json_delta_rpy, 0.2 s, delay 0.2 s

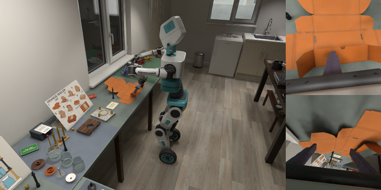R 581 -194 120, 18 73 -66, -98 12 -14, 124. L 427 21 31, 45 -18 -88, -5 -98 18, 0. Base. Camera -145 1741 1064, 23 -83 -51, -96 -27 1

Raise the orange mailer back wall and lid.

{"right": {"position": {"x": 10.5, "y": 2.8, "z": -16.6}, "rotation": {"roll": 3.1, "pitch": 4.4, "yaw": -6.5}}}
